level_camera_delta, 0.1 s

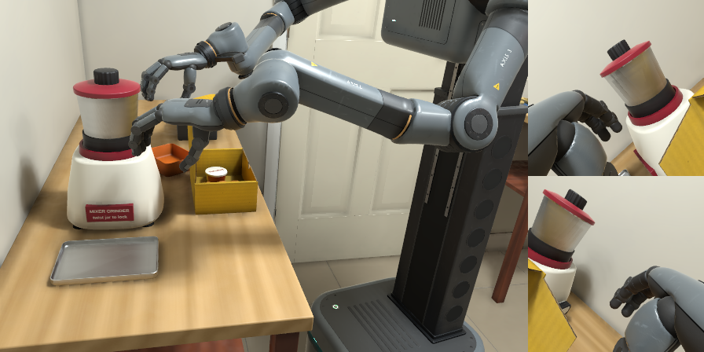R -214 299 1046, -33 89 -30, -80 -44 -42, 60, tips 17 8 124, 27 84 125, 6 85 125, -16 85 121. L -149 296 719, -42 89 14, 89 44 -9, 59, tips 16 -9 124, 27 -85 125, 6 -85 125, -16 -85 121. Base. Camera 462, 2 42 91, 100 -5 0

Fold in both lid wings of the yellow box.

R501501496500500500499t500500500i500500500m500500500r500500500 L500501504501500500500t500500500i500500500m500500500r500499500 B500500500
